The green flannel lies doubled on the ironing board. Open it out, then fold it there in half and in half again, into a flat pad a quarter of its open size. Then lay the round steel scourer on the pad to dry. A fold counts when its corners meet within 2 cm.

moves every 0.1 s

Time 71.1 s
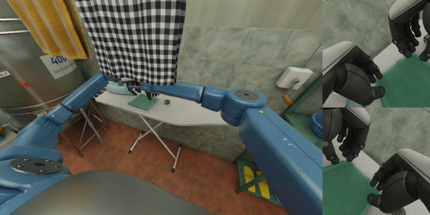C540 R477626431497597524512477597018t521547676i530586678m506586678r482587673l461590655e572563325 L447624446521597512441523422018t521453677i530414678m505414678r482413672l461410655e360600324

R480517472490492496500 L485518471497507510500
R486519481493494497500 L489518479498505508500
R491517488496497498500 L494517486498503505500
R498515494498499499500 L498514493498502503500
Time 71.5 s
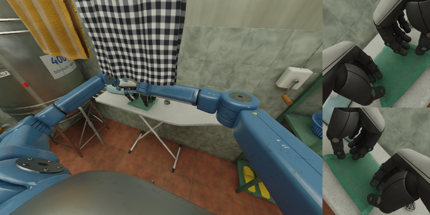C540 R470634420500599511501489599018t521547676i530586678m506586678r482587673l461590655e568566325 L441632436508599508432512427018t521453677i530414678m505414678r482413672l461410655e355597319

R500512497 L500511497499501501500
R501506498 L500506498
hold
hold
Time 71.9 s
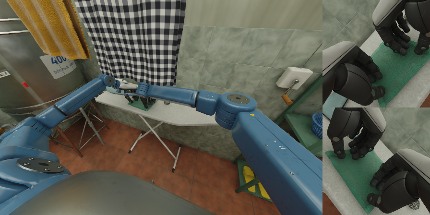C540 R469638419500599510500490599018t521547676i530586678m506586678r482587673l461590655e567568325 L440636435507599507431510428018t521453676i530414678m505414678r482413672l461410655e355598319

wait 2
R500499499
L501499499
Rt500499501 L500500499
L500500499
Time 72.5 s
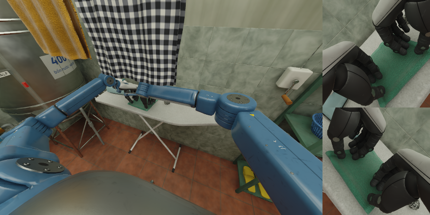C540 R469638419500599510500490599018t521547677i530586678m506586678r482587673l461590655e567568325 L440637435507600507431510428018t521453676i530414678m505414678r482413672l461410655e355598319

hold
hold
R499499497 L499499496
R498500495 L497499493
R497499493 L495499492t500502501
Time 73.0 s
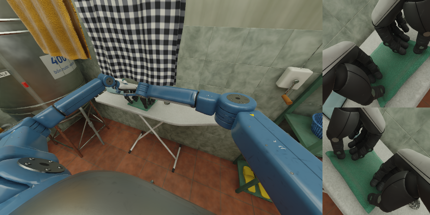C540 R468639418500599510500490599017t521548677i530586678m506586678r482587673l461590655e567568325 L439637433507600507431510428016t521452676i530414678m505413678r482413672l461410655e354597318

R497499493t501498500 L495498492
R497499494t501497500 L496499492t500503501
R498499495 L497499492t500503501
R499499496 L498499495t500503501
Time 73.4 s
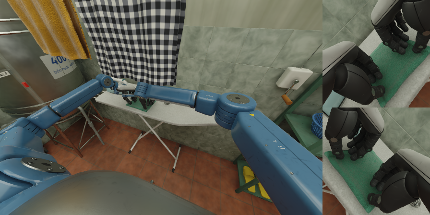C540 R467638417500599510500490599017t521548676i530586678m506586678r482587673l461590655e567568325 L437637431507599507431510428016t521452677i530414678m505413678r482413672l461410655e351595315

Rt501497501 Lt500504501
hold
L500499498
R501498498t500495500i500502500m500502500r500502500l500502500 L500498498t500505500i500499500m500499500r500499500l500499500
R502491499t500494500m500503500l500503500 L500491500t500507500i500498500m500498500r500497500l500497500
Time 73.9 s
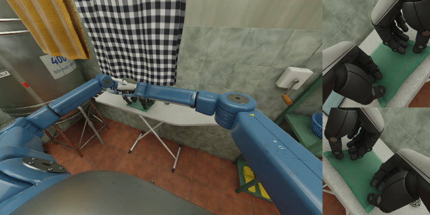C540 R467638416500599510500490599018t522547677i530586678m506586678r482587673l461590655e567567325 L437637431507600507431510428017t522452677i530414678m505414678r482413672l461410655e351594315

R505483501500500501500t500493500i500502500r500502500 L501483503t500508500
R515477507500502502500 L504477512499500501500i500498500
R526477514499504503500t500501500 L506477522t500499500i500499500
R534483522498506505500t500503500 L508481533498499501500t500496500
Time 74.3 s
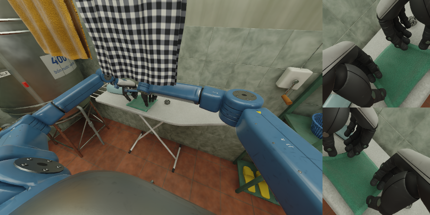C540 R473630420498600510503490599027t522541677i530588678m506589678r482589673l461592655e572563325 L438629436507600506431509428027t521460677i530411678m505412678r482410672l461407655e356595322

R537489525498506506500e512505499 L508487537497499501500
R536492525499506506500t500502500 L509490536497499502500
R533493521499506505500 L507490532498499502500
R525493515499505503500 L505491524
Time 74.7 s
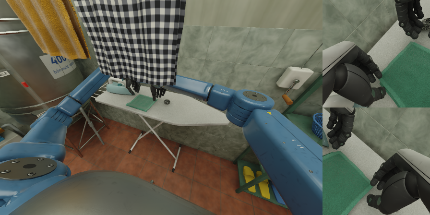C541 R487627430491599507513494599024t522544677i530588678m506589678r482589673l461592655e578564323 L441624451505600500432503427023t522456677i530411678m505412678r482410672l461407655e370597336

R516495509500503502500 L503494515501499501500
R508497503 L501497506
R503498500 L501498501
hold
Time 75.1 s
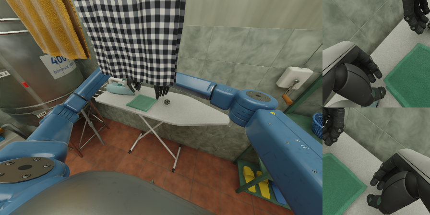C541 R491626434489599507516495599023t522544677i530588678m506589678r482589673l461592655e579564323 L441623456504600500433503426023t522456677i530411678m505412678r482410672l461407655e374597340

hold
R496503503499499500500 L506504499499500501500
R491508508497498499500 L512510499498500503500
R485514512494497498500 L517517499498500505500
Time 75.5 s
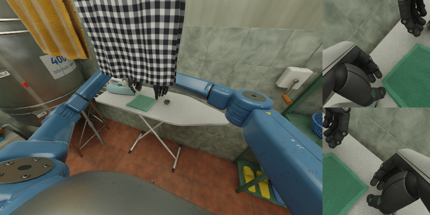C540 R489628436490599504514497599023t522544677i530588678m506589678r482589673l461592655e575564324 L444626456502600498433500426023t522456677i530411678m505412678r482410672l461407655e377598341

R481518514494496498500 L519520499498500506500
R484519510497497499500 L517521497
R490519505 L511519496500500502500
R496515501501500500500 L506514496
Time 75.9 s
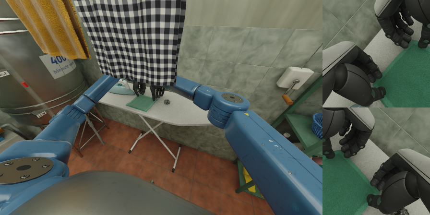C541 R483637440492600497510504599023t522544677i530588678m506589678r482589673l461592655e559567324 L450635455497600496433495426023t522456677i530411678m505412678r482410672l461407655e382601342

R499510498 L503509497
R501505498 L501504499
hold
hold
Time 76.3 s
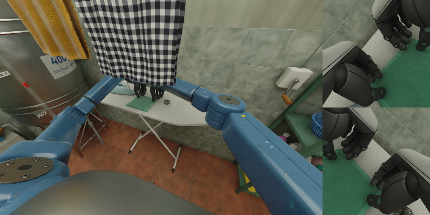C540 R483639441492600497510504599023t522544676i530588678m506589677r482589673l461592655e558569325 L451637456496600497433495426023t521456677i530412678m505412678r482410672l461407655e382602343

Rt500503500i500498500m500497500r500496500l500497500 Lt500496500i500503500m500503500r500503500l500503500
Rt500504500i500496500m500496500r500495500l500495500 Lt500494500i500504500m500504500r500504500l500505500
Rr500494500 L500502498i500504500m500504500r500504500
Rt500506500i500496500m500496500r500494500l500495500 Lt500496499i500505500m500505500r500504500l501505500
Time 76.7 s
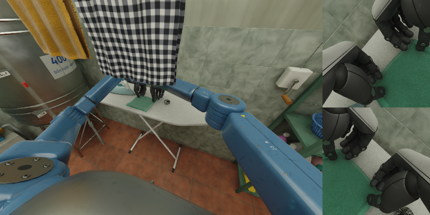C540 R482639441492600497510504599020t522545677i530585678m506586677r482585673l461588655e558569325 L451637456496600497433495426018t521455678i530414678m505415678r482414672l460412655e382602343

Rt500501499i500495500m500496500r500494500l500495500 Lt501498499i500505500m500505500r500504500l500505500
Rm500496500r500494500l500495500 L500503499i500506500m500505500r500504500l500505500
Ri500495500m500496500r500494500l500495500 Li500507499m500505500r500504500l500505500
Rt500501500i500494500m500496500r500494500l500495500 Li500502499m500505500r500504500l500505500
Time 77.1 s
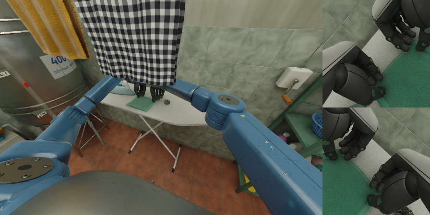C540 R482639441492600497510504599016t522544676i530581678m506582678r482577673l461582655e558569325 L451637456497600497433495426014t521455677i530418679m505421678r482418672l461418655e382602343

Rt500501500i500494500m500496500r500494500l500495500 Lm500505500r500504500l500505500
Ri500493499m500495500r500495500l500495500 Lm500505500r500504500l500505500
Ri500493499m500495500l500495500 Lm500506500r500504500l500505500
Ri499493499m500495500l500495500 Lm500506500r500504500l501505500
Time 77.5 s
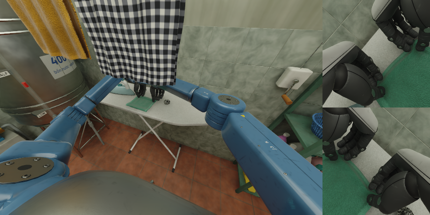C540 R482639441492600497510503599011t521544677i530575679m506578678r482571673l460576655e558569325 L451637456497600497433495426010t521454677i530418678m505426679r482423672l460424655e382602343

Ri499494499m500495500 Lt501494499i500502500m501501499r500504500l501501500
Rm500495500 Lt501493499i500503500m501501499r500504500
Rm500494500 Ll500499500
Rt500506499m500499499 Lt501494499l500501500
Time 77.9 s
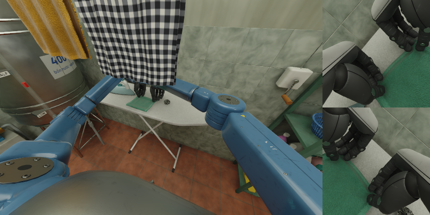C540 R482639441492600498510503599007t521544677i530571678m506573679r482570673l460572655e558569325 L451637456497600497433495426007t521451677i530419679m506427678r482428672l461425655e382602343

Rt500508499i500497499m500499499 Lt500494499i499504499m500502499r500501500
Ri500497499 Lr500501500
Ll500501500
R501502498t500506499i500496499m500498499 Lm500503499r500501500
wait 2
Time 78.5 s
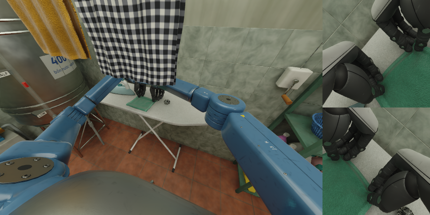C540 R482639441492600497510504599004t522547677i530571678m506574678r482570673l461572655e558569325 L451637456497600497433495426005t521450677i530420678m506428678r482430672l461427655e382602343

Rt500506499m500497499 Lt501495499i500503499
hold
hold
Rt500507498 Li500503499
Rm500497499 L499502499t500496499
hold
R501501498 L499501499
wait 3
R500493495502500500500 L498493496502499499500
R499485492504500501500 L497485494503498497500
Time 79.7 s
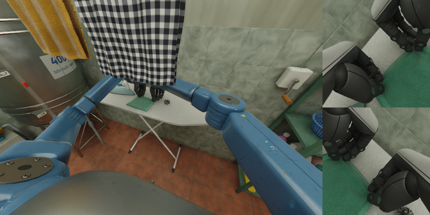C541 R482638440492600498510503599002t522548677i530570678m506573678r482570673l461572655e559568324 L451637455497600497433496426001t522448676i530422678m506429678r482430672l461427655e381602342

R499480491505500501500 L496480492503498496500
R499481491504500501500 L497480492503499497500
R499487494 L498487495
hold
